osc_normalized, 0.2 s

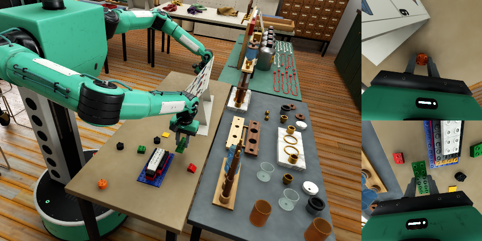R 589 33 801, 1 0 -100, -100 -7 -1, 31. L 444 679 741, -11 -16 -98, -80 60 -1, 30. Base. Camera 824 -685 1475, -27 76 -59, 92 38 8

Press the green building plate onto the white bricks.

[-0.162, -0.247, 0.067, -0.001, -0.002, 0.010, 1.00, 0.000, 0.000, 0.000, 0.000, 0.000, 0.000, 1.00, 0.000, 0.000, 0.000]
